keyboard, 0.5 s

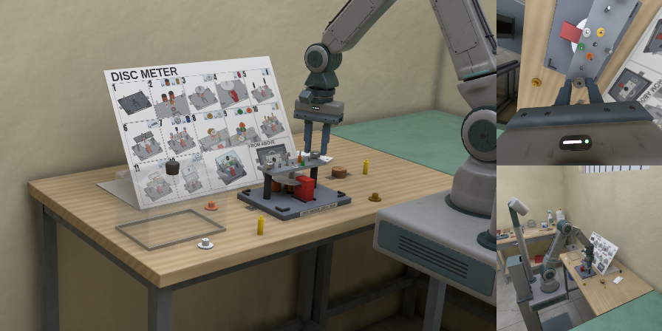R 192 514 1733, 0 100 0, -92 0 40, 30. Base. Camera 631, 2 31 95, 100 -5 0

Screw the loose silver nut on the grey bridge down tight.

> d1 f1 q14
